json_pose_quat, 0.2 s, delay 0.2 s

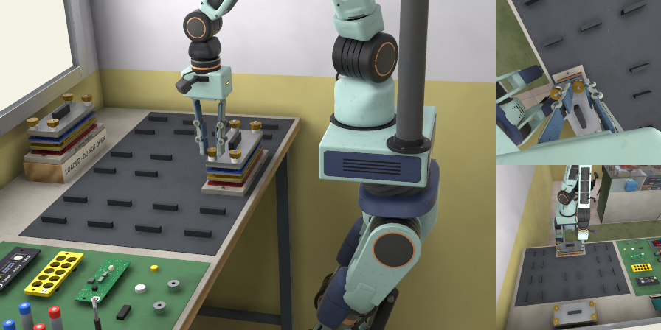R 360 89 109, 0 0 -100, 100 -6 0, 27. Base. Camera -194 1584 776, 27 -87 -41, -96 -28 -5
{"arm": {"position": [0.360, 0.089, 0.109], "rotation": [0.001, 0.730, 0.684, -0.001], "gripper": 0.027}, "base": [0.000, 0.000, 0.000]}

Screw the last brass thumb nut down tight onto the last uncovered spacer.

{"arm": {"position": [0.361, 0.089, 0.110], "rotation": [0.000, 0.953, 0.303, -0.001], "gripper": 0.017}}
